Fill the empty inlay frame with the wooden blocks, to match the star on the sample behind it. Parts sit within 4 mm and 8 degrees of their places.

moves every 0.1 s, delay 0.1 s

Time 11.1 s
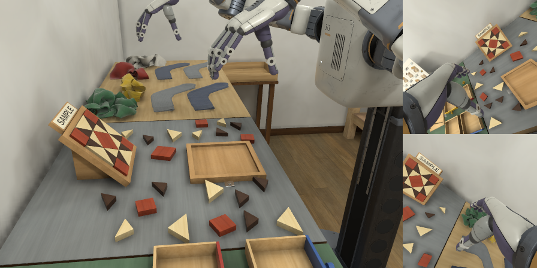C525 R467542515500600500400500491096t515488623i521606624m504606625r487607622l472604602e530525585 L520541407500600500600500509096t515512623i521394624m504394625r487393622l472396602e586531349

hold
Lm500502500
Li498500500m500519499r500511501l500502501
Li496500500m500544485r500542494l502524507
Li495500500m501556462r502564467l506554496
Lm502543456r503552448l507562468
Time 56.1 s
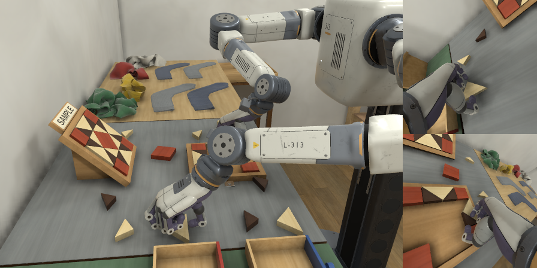C525 R521614466496600494422501562014t518527607i517566608m506545563r490542556l478542551e518540527 L487618382500600500599500511029t516483607i516423608m506456574r490460566l479461559e585549350

hold
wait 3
Rt500503499i501496499 Lt501494499i501503499
Rt500499500i500499500 L500501500
Rt500498500i500502500 Li501505500
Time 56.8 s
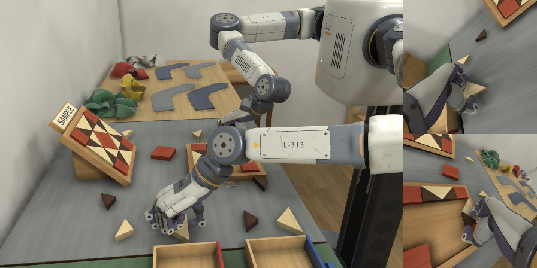C525 R521614467496600494422501562014t518526607i518565608m506545563r490542556l478542551e518540527 L487618382500600500599500511024t517479606i517425607m506456574r490460566l479461559e585549350

Rt499495500i499505500 Lt500498500i500505500
Rt499496500 Li500505500
Rt500498500 Lt499502500i500501499
Ri500502500 Lt500498499i501503499m500500498r500500498l500500499
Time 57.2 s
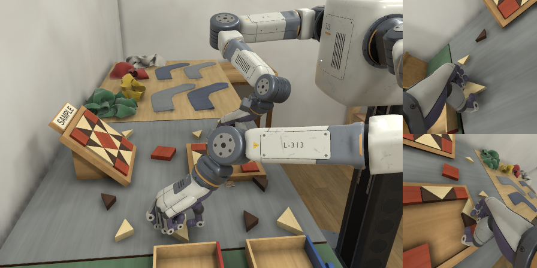C525 R521614467496600494422501562020t517522607i517569608m506545563r490542556l478542551e518540527 L487618382500600500599500511022t517479607i517428608m506456574r490460566l479461559e585549350

Lt500495498i501504498m500500497r500500497l501500497
R499496500 L500496500t500496499m500500497
R499488501500499500500i500501500 L500488500i500504499m500500497r500500497
R498482507501491499500m500499504r500498502l500499501 L503478506500505500500t500498500m500500497r500500497l500500498
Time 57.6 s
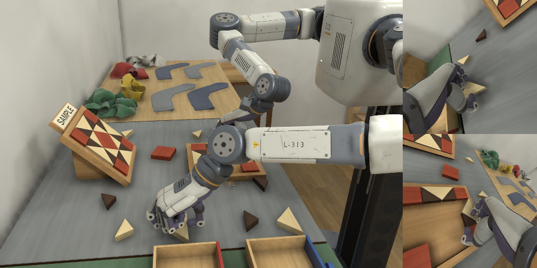C525 R521612467496600494421501562021t517522607i517571608m506545563r490542556l478542551e518539528 L487616382500600500599500511022t517479606i517428607m506456571r490460563l479461556e585549350

R495482518501477499500m500499506r500498506l501498505 L509469518500514501500m500500497l500500498
R493486528501466499500l500499504 L517473532500525500500m500500497r500499498l500499498
R492493534502460499500i500499500m500500506l500499503 L523485545500536500500t500497499
R491498536502457500500m500500505r500500502l500500502 L526496551500542500500m500500498r500499499l500499499
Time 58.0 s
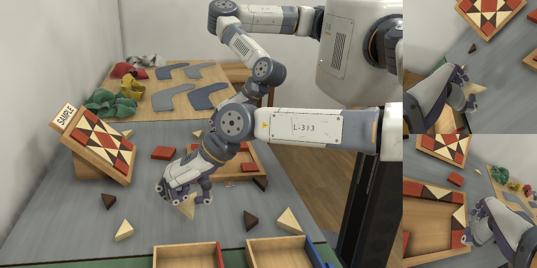C525 R518607477500600495403501523020t517522607i517571608m506544569r490540562l478540555e517528546 L493606394500600500597500478022t516479607i517428607m506456567r490459560l479460554e589545348

R491500536502457500500m500499505r500500502 L527501553500544500500t500495498i500505499m500499498r500499498l500499498
R492500534502459500500r500500502 L527501553500544499500i501505499m500499498
R493501531502461500500t499501499r500500502l500500502 L527500554500544499500t501494498i501506498m500499498r499499498l500499498
R494503527501466501500r500500502e526496556 L526501552501543499500m500500498r499499498
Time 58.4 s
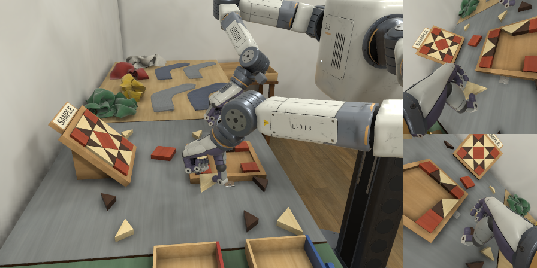C525 R515607491501600499407501463019t517523607i517570608m506543574r490540564l478540557e525521575 L505606416500600499565499424022t516479607i517428608m506455565r490458558l478459552e585547350

R494507523501473501500r500500502e523510547 L525502549501541499500m500500498e473507511
R496510516501481500500l501500501e517517535 L521503542501535500500i501507498r500499498l500500499
R497511508500490500500l501500501e509518519 L517505534500528500500t500494498
R499509503 L513510523500520499500t500495498i501506498
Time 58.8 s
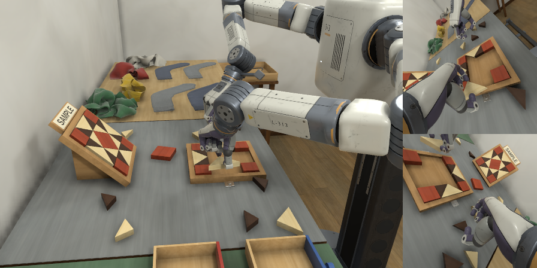C525 R514610498501600500421501438018t517523606i517570608m506543574r490540566l478540558e531524588 L513606432499600500524500403022t517479607i517428608m506455563r490457556l478458551e577549353

R500504500500499500500l500499501 L506510512501511499500t500497499i501504499
L502508504i500503499m500500501r500500501l501501501
L501504501t499498499m500500502r500501502l501501502
Lm500501503r500501503
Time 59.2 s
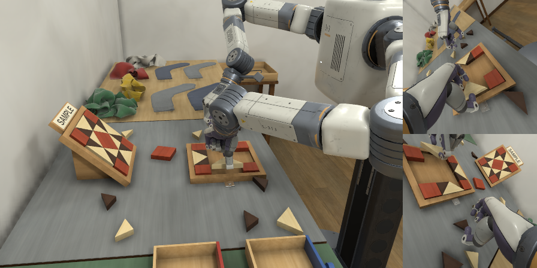C525 R513611498501600500422501437018t517523606i517570608m506543574r490540566l478539560e532527590 L516610437500600500510500401022t517479607i517428608m506455564r490458557l478459552e573552356

Ll500500502
hold
hold
R501503499 L500501500
R501507499500501501500 L500502499
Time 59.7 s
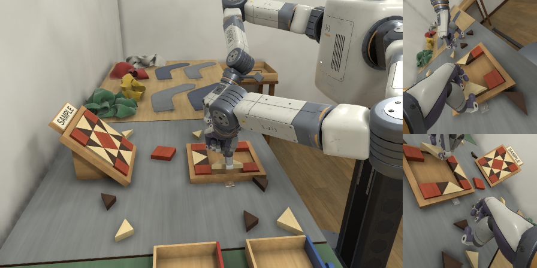C525 R513611498501600500422501437018t517523606i517570608m506543574r490540566l478539560e532527589 L516610437500600500511500401022t516479606i517428608m506456566r490458559l478459554e573552356

R501510500 L500503499
R500511500e500515503 L500505499
R500511500e501518504 L500508500
R500509500e501517504 L500510500
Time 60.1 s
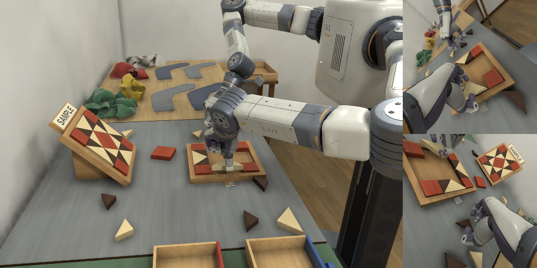C525 R514615498500600500422500438018t517523606i517570608m506543574r490540566l478539560e531531589 L516611437500600500511500401022t516479606i517428608m506456566r490458559l478459554e573553356

R500506500e501509502 L500508500
R500503500 L500507500
hold
Lt501498500i501505498
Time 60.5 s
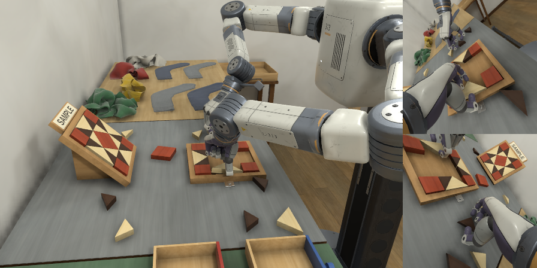C525 R514618498500600500422500438018t517523606i517570608m506543574r490540566l478539560e532536590 L516615437500600500511500401022t516479606i516427608m506456566r490458559l478459554e573554356

Li501504499
L500500500
hold
Lm500500501
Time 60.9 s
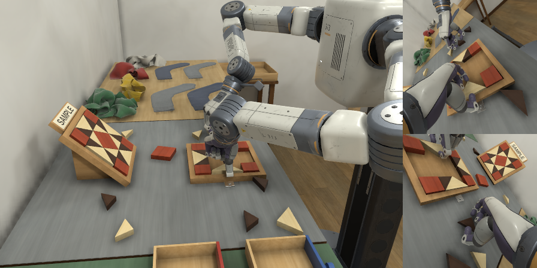C525 R514618498500600500422500438018t517523606i517570608m506543574r490540566l478539560e532535590 L516615437500600500511500401022t517479607i517428608m506456566r490458559l478459554e573554356

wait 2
Rt501505501i501495500 Lt500499499i500502499
Lt499500500i500500501m500500499
R500500499t501504500i501495500 Lt500502500i500498500
Rt500501500i500495500 Lt499504500i500496500
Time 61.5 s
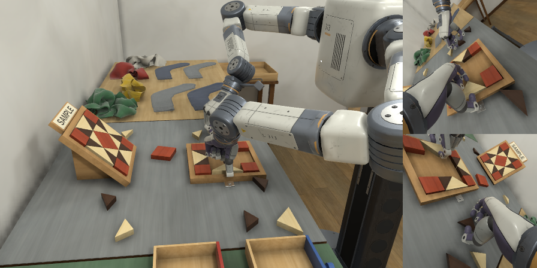C525 R514618498500600500422500438013t517527607i518567608m506543574r490540566l478539560e532535590 L516615437500600500511500401022t517479606i517428608m506456567r490458559l478459554e573554356

Rt500499499i500498499 Lt500503500m500500501r500500501l500500501
Rt500502498i500496498m500500498r500500498l501501498 Lm500500504r500502503l500500502
Rt500506497i501495497m500500497r500500497 Lm500500506r500502503l500500503
Rm500500497l501501497 Lm500500506r500502503l500500502
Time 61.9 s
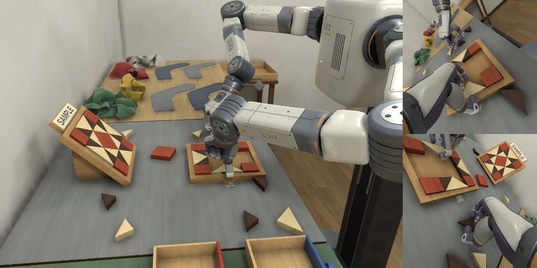C525 R514618498500600500422500438013t517526607i518565608m506543573r490540565l479539559e532535590 L516615437500600500511500401027t517482607i517424608m506456568r490459561l478459555e573554356

R500495500t500507497i501493497m500500497r500500497 L501495500500501499500r500500502l500500502
R500485499t500505498m500500497r500500497l500500498 L502485499500503499500m500500502r500500502
R497476488499498500500t500503498i501495498m500500497l500500498 L507480496500513500500i499500499m500500501r500500502
R493473468499494500500t500502499i501496499m500500497r500500497l500500498 L517482490500529500500m500500501r500500502l500500501
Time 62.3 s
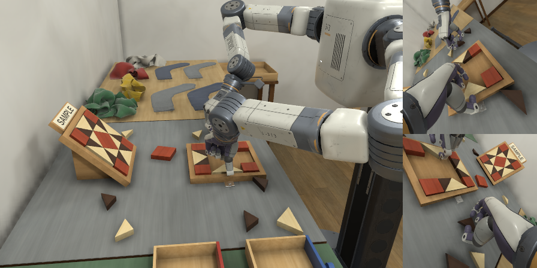C525 R514615498500600500422500438013t517527607i517566608m506543569r490540562l479540556e532534590 L516613437501600500509500400027t517482607i517424608m506456573r490460563l478459557e573553356

R488479451500491500500r500501498l500501498 L525489485500541500500r500500502
R485490441501489500500m500501499e475486447 L528495483500547500500l501502502e492498504
R485499443500490500500r500502499e478492447 L529500483500549499500e488498506
R488502453499492500500t500503498i500495498 L528501484500547499500l501501501e488499507
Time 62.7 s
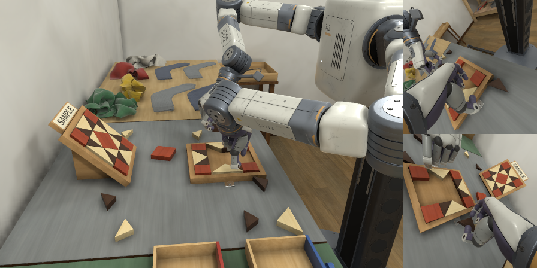C525 R509607480500600500430500429013t517527607i518566608m506543567r490541559l479541554e524527575 L525607431499600500457500409027t517482607i516424607m506456574r490460566l478460558e571552357

R492504467499494500500 L526502486499542499500e490500506
R496507481499496500500t500504498i501494497m500500498r499500499l500500499 L522504489499535499500
R498507491t500505498r499501498 L515508492499525499500
Rm500500497l500501498 L509512496500515499500
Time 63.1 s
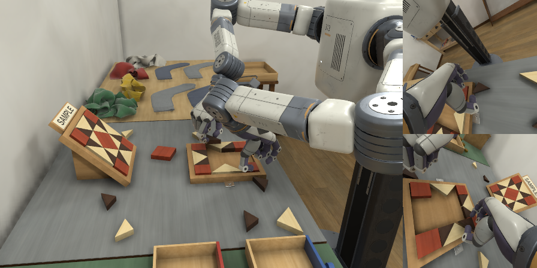C525 R506609464500600499437500423013t517527607i517566608m506544566r490542558l478541553e519528560 L537608425500600500411500454027t517482607i516424607m506456574r490460566l479461559e567552359

Rm500501498r500501498 L504510498500506500500
L501505499
Rt500504498
Rt500502498i501496498m500500501r500500501
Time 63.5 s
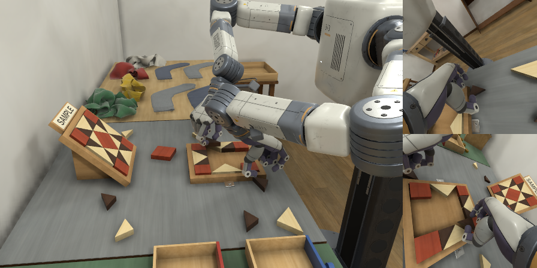C525 R506610464500600499437499423014t517527607i518566608m506545563r490543556l478542551e519528560 L538611424500600500408500462027t517482607i516424607m506456574r490460566l479461559e567553359

Rm500499502r500499502l501499501
Rm500499503l501499502
Rr500499502
hold
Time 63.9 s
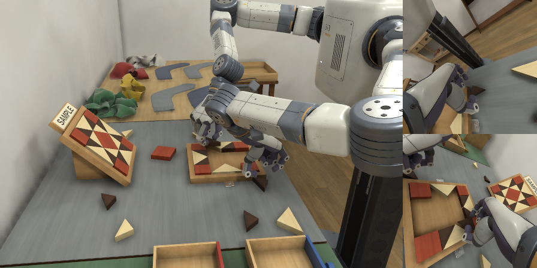C525 R505610464500600499437499423013t518527607i518566608m506544566r490542558l479541553e519528560 L538612424500600500408500462027t517482607i516424607m506456574r490460566l479461559e567553359

hold
R500502500501499501500 L500503500t500495500i500505501
R501503500 L500507501
R501505499 L500510501
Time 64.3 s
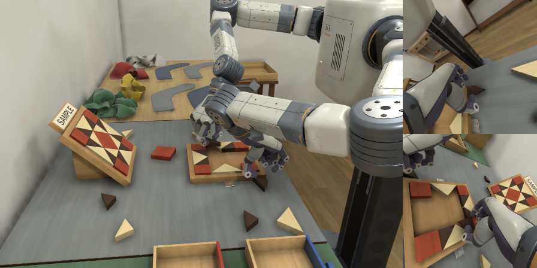C525 R506610464499600500437499422013t518527607i518566608m506544566r490541559l479541553e519528560 L538612424500600500408500462024t517480607i516426608m506456574r490460566l479461559e567553360

R500506500 L500511500t500500499i500501499
R500506500 L500510500t500498499i501503498m500500498r500499498l500500499
R500506500 L500508500t499503500i500501499m499500500r500499500l500501500
R500507500 L500505500t500499500i501503500m500500499r500500499l500500499
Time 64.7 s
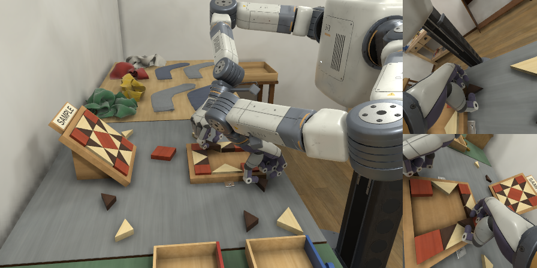C525 R506613464499600500437500422013t518527607i518566608m506544566r490541559l479541553e519530559 L538617424500600500408500462019t516477606i517430607m506456573r490460565l479461559e567555360

R499506501 L500503500i500499501m500500501r500500501l500500501
R499504502 Li500501500
R499501503 Li499499500
R499500502
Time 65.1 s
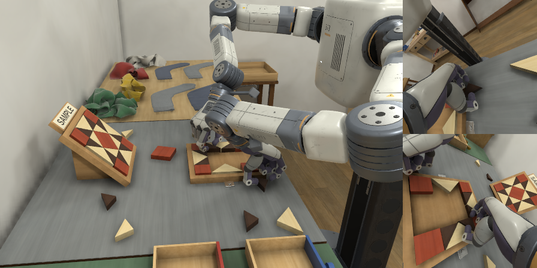C525 R505615464499600500437500422013t518527607i518566608m506544566r490541559l479541553e519531560 L538618424500600500408500462018t517477606i517430607m506456574r490460566l479461560e567556360

hold
hold
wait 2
Rt500501499i500498499 Lt501496500i501505500
Rt499500500i500499500
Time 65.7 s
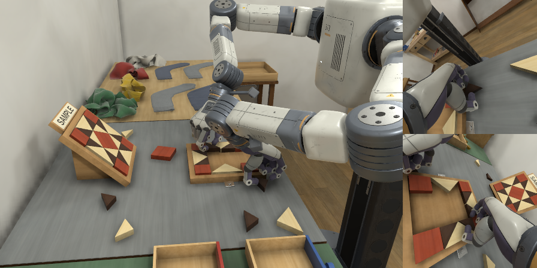C525 R505614465499600500437500422013t518527607i518566608m506544566r490541559l479541553e519531560 L538618424500600500408500462018t517477606i517430607m506456574r490460566l479461560e567556360

Rt500498500i500502500
Rt500495501i500504500 Lt500497500i500504500
Rt500496500i500505500 Lt500501500i500501500
Ri499503500m500499504r500499503l500499502 Lt500499499i500503499m500500499r500500499l500500499
